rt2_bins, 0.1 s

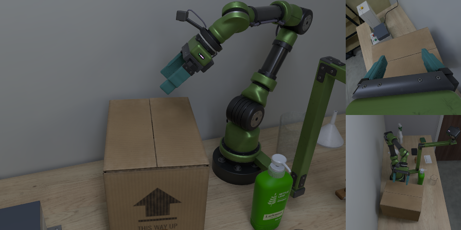R 262 -5 379, 67 -26 -70, -43 -90 -8, 94. Camera 599 682 742, -39 -76 -52, -89 45 2

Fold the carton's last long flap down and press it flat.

1 128 128 128 128 128 128 0
